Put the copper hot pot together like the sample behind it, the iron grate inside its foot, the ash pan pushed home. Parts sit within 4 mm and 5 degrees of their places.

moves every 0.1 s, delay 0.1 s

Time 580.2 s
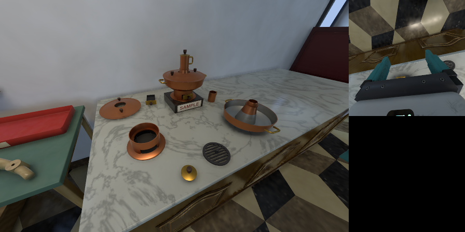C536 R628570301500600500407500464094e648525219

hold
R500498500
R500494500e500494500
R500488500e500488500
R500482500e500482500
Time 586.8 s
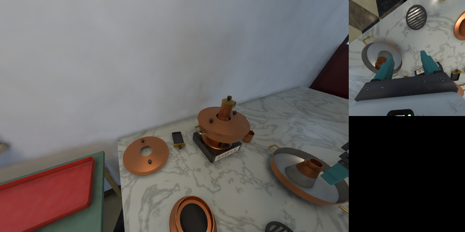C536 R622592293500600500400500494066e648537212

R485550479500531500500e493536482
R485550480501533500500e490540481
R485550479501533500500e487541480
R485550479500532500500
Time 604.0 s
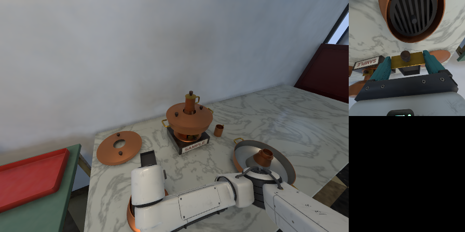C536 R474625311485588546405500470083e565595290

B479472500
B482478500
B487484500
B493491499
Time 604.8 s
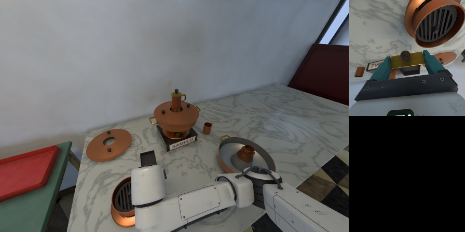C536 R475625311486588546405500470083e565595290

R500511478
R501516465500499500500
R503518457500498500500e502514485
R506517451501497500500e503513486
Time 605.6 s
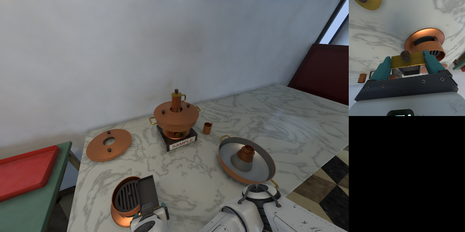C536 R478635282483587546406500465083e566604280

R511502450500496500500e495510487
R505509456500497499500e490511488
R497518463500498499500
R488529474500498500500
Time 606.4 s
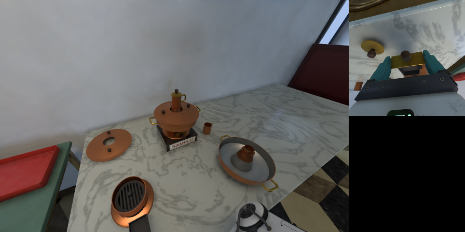C536 R476652253480588544410501457083e560612270

R493516504
R497507504
hold
hold
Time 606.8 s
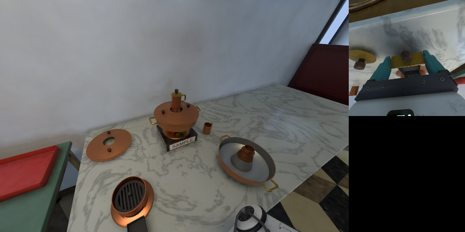C536 R473660255480588543410501457083e559613269

hold
hold
R497500507e499497506
R493501514
R491500518
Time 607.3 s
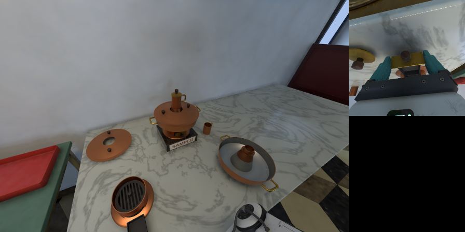C536 R472660257480588544410500457083e559612270

R491499518
R492499516500500501500
R494499513
R497498508
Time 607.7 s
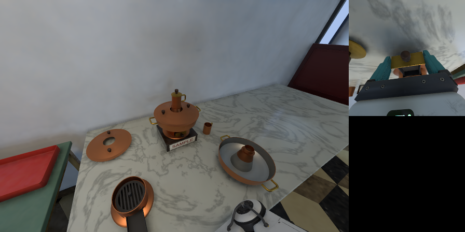C536 R468660264479588543410500457083e558611272

hold
R500499500
hold
hold
R495499510
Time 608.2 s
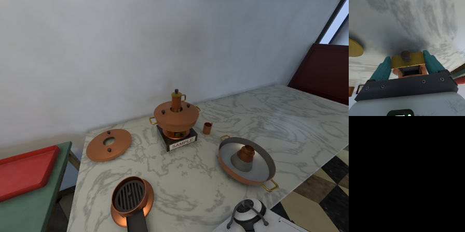C536 R468660265479588543410500457083e558611272

R490499520
R488500527e494493510
R487500528e493492511
R486500529501499500500e493492510
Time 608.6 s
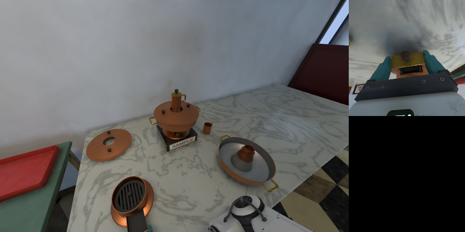C536 R464661273480588543410500457083e556609274

R487500528e493493509
R489500523
R491500518
R494500512
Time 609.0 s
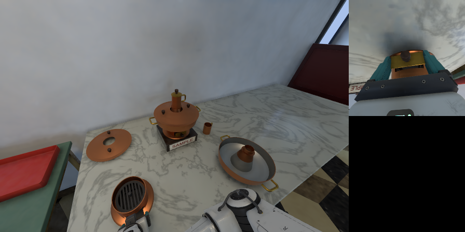C536 R459661284479588543410500457083e553606278

R496500508
R498500505
hold
hold
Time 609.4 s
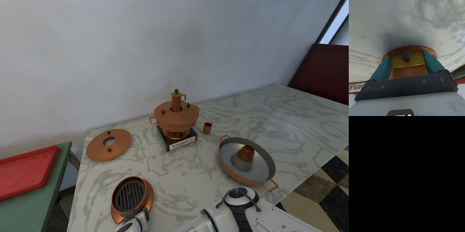C536 R457661287479588543410500456083e552606279

hold
hold
R500500500500500500511
hold
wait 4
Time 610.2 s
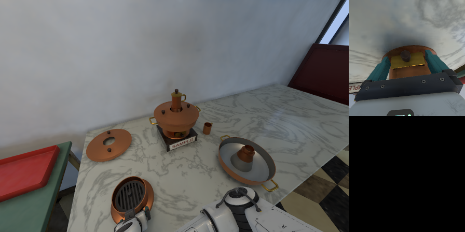C536 R457661287479588543410500457094e552606279

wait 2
R503489495
R506478490500500500476e504497503
R510472488e507496504
R515472491e512496505
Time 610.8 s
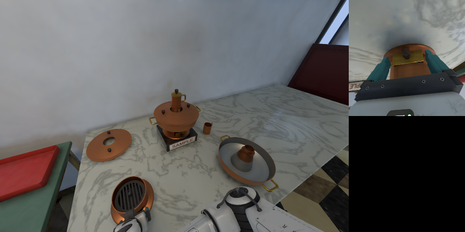C536 R458657285479588543410500456094e553605280

R527473498499498500500e525493508
R538473506498495499500e540487512
R545475512497492498500e550480514
R547478515497490498500e555474514
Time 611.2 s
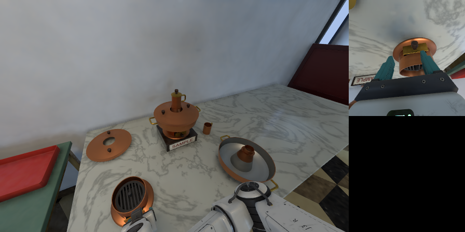C536 R469646284478588541412500453070e563602283

R548480517496489497500e557469512
R548481518495487496500e558464509
R548482518495485496500e558458507
R548483519495484496500e557452504
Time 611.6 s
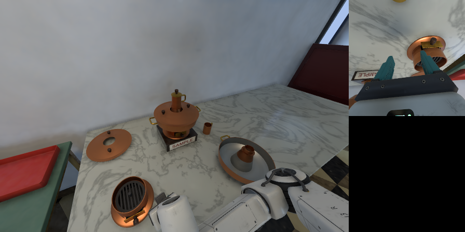C536 R489637291475591533420500440070e586590288

R548483521495483495500e553447501
R548483522495483495500e548442498
R547484523496482494500
R547484524496481494500
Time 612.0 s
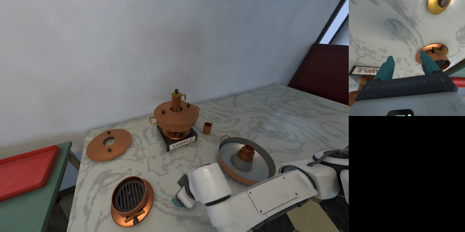C536 R509629299475594521437500422070e609568288

R547485525496481494500
R547486526496481493500
R546487527497481493500
R547488528498482493500
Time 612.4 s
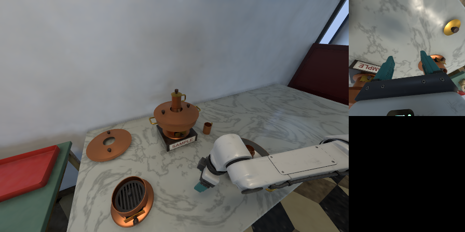C536 R528623310479597509461500408070e621543286

R548489528498483494500
R548490528499484494500e506465491
R547491528499485494500e502471494
R548492528499486494500e502478494
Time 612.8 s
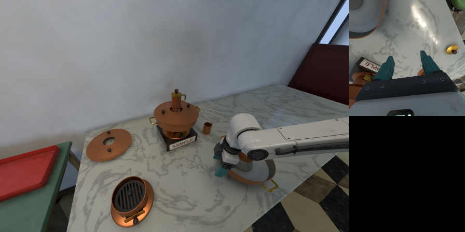C536 R548619322486599502485500401070e625526282

R549493528500487495500e503485493
R549494527500488495500
R549496527500489495500
R549497527501490496500
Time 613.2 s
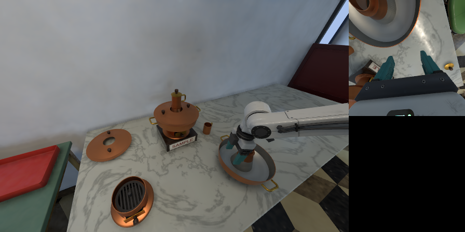C536 R568616333494600499504500400070e626519279

R550499526501491496500e504500495
R548501525501492497500e502502498
R543504523500495498500e501506500
R537507519500497498500e501511501
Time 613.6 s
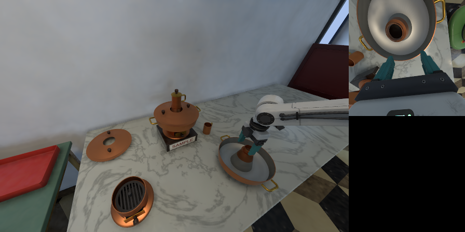C536 R589616345498600500517500401070e628519277

R525510513e500511502
R514510507e500508501
R505507503e500504500
hold
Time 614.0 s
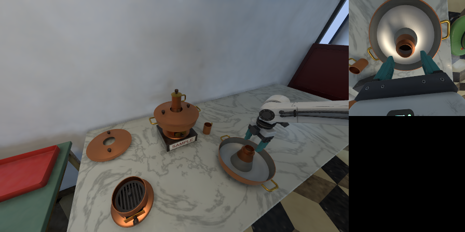C536 R600619351500600500520500402070e628524278

hold
hold
hold
R500508502500501500500
R499517503
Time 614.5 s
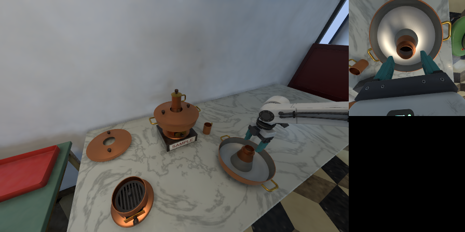C536 R600620351500600500520500402070e628524278

R499523502
R500522501500500500460
R500519500501500500460
R500514500501501500460e498507503
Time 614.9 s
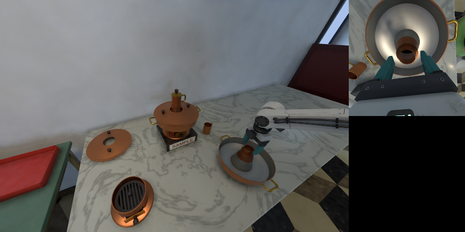C536 R600628352500600500519500402070e627531280

R500507500
R500502500500500500500
R500499500500499500460
R500500500500500500460
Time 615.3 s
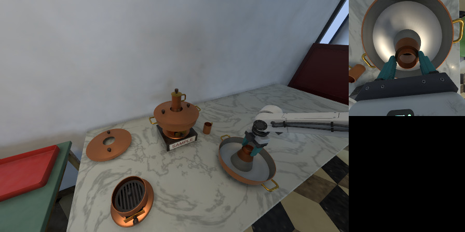C536 R600631352500600500518500402055e626532280

R500500500500500500490
R500500500500500500490
R500500500500500500490
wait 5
R500489500
R498477500
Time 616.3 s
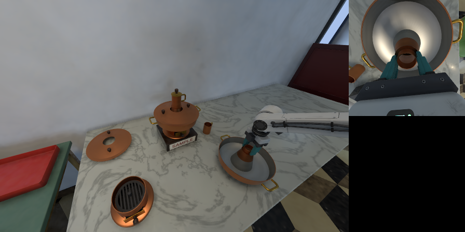C536 R600631352500600500518500402049e626532280

R492467498
R484462494501499500500e502473495
R471467488501495500500e499476499
R461471485500492500500e497478500
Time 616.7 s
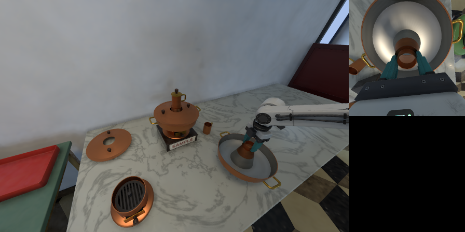C536 R595620350500600500520500402049e627526279

R454478481500490501500e494483504
R453480481500489501500e492484506
R453482481501487500500e490486508
R452483481500485500500e487487511
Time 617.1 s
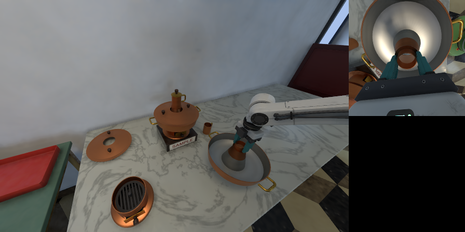C536 R577613342500600500534500406049e625518280

R452484480500484501500e486490512
R452485480500483501500e483490514
R452486481500482500500e481492516
R452487481500482500500e478494518
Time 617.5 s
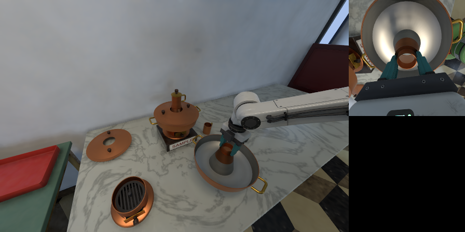C536 R556608334500600500556500417049e620514285

R454488482500481500500e479495517
R455488483501481501500e477496517
R457489484500481501500e476496517
R457489485500481500500e473497518
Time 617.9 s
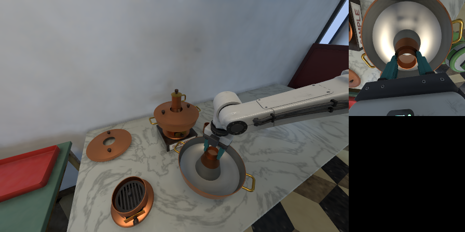C536 R537605326500600500577500436049e611512292

R458490486500481500500e471498518
R458491486501481501500e469499517
R457491487500482501500e470499516
R456491487500482500500e464499517
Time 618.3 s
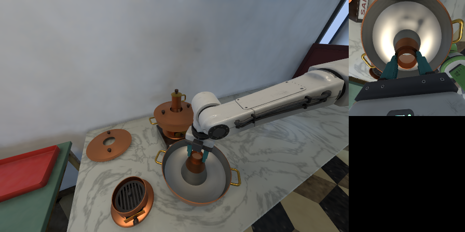C536 R519602320500600500592500460049e599512300

R454491488500481501500e462500516
R453492488501481501500e461502515
R451493488501482501500e457503514
R450494488500482500500e453504513
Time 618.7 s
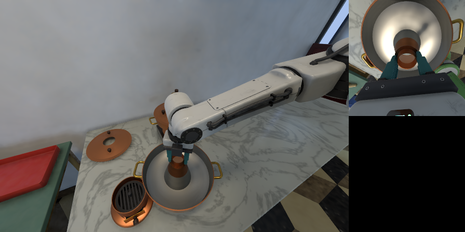C536 R500601315500600501599500487049e583513307

R449495488500483501500e452504510
R448496488500484501500e451506508
R448496488501486501500e451507505
R449498488500488500500e450506502
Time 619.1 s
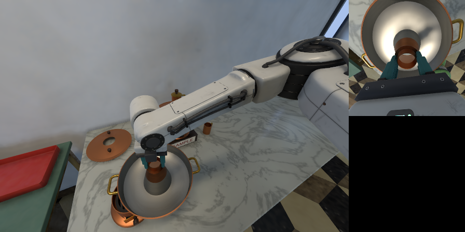C536 R478600310500600500599500512049e563515311

R450500489500490501500e451509500
R451502489500491501500e453511498
R458504491501494501500e458510496
R467506493500497500500e465508495
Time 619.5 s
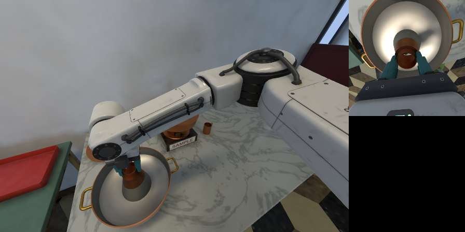C536 R457602305499600500596500527049e543520312

R479507496500499500500e476507496
R489507497e487507498
R497503499e494503499
hold
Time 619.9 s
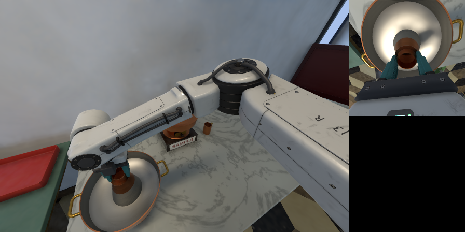C536 R449607304500600500596500529049e532524310

hold
hold
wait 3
R501494500500499500500
hold
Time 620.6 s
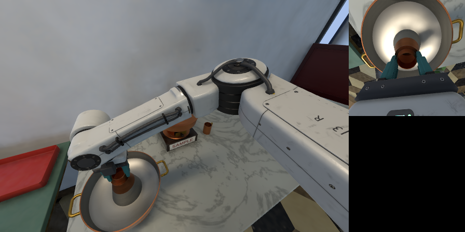C536 R449607304500600500596500529049e532524310

R501495500500500500500
R500496499
hold
hold
R500503500
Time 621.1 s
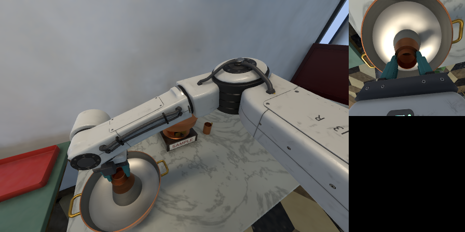C536 R449607304500600500596500529049e532523310

R499510500
R499512499
R500509499
R501506500
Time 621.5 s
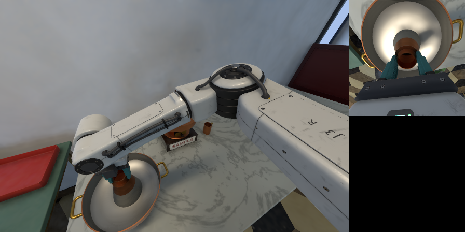C536 R449611304500600500596500529049e531527310

R501504500
R500500499
R500499499
hold
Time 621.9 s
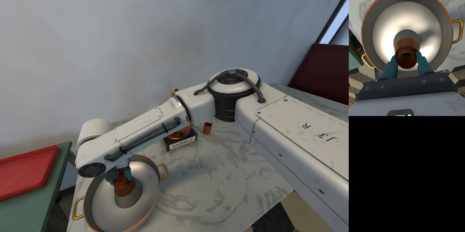C536 R449614304500600500596500529049e531529310

hold
R500496500
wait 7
R500499500500500500515
hold
hold
hold
R501501499
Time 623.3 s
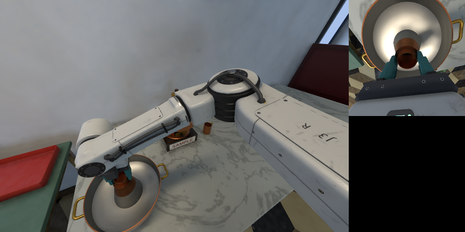C536 R449614304500600500596500529058e531529310

hold
hold
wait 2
R501498500
R501493500
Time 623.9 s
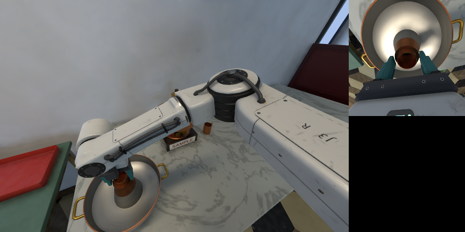C536 R449614304500600500596500529064e531529310

R500486499500500500524
R500479499
R500474499
R501476500e503484499
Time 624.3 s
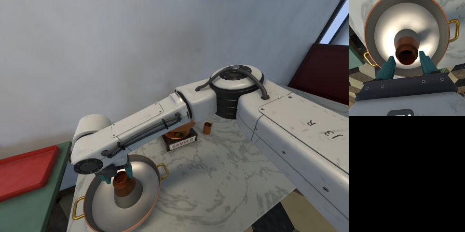C536 R449609304500600500596500529067e532526310

R500481500
R500489500
hold
hold
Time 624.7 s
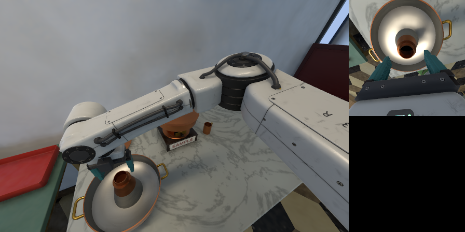C536 R449601304500600500596500529088e533521310

hold
hold
hold
R499501500
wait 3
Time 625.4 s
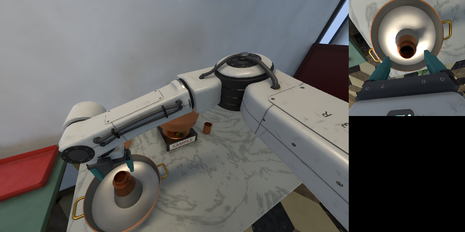C536 R449601304500600500596500529088e532521310

hold
B504506500
B510516500
B517527500
B523536500
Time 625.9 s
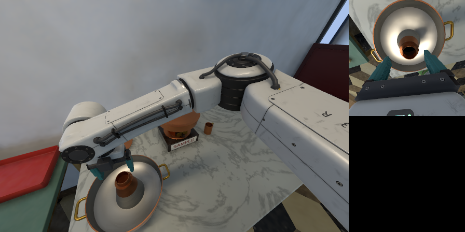C536 R449601304500600500596500529088e532521310

B528543500
B531548500
B533550500
B533550501
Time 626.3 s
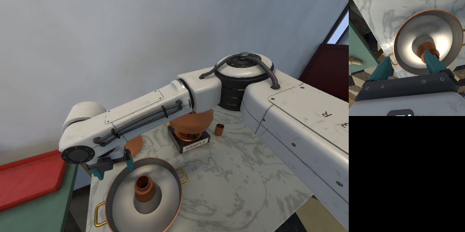C536 R449601304500600500596500529088e532521310

B530547501
B526541500
B522533500
R501499500 B516523500
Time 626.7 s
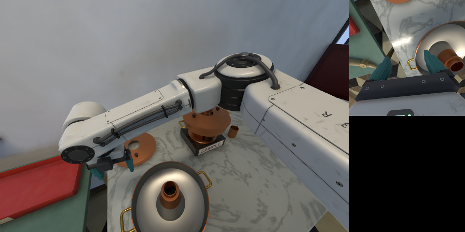C536 R449601304500600500596500529088e532521310

B508512500
hold
hold
hold
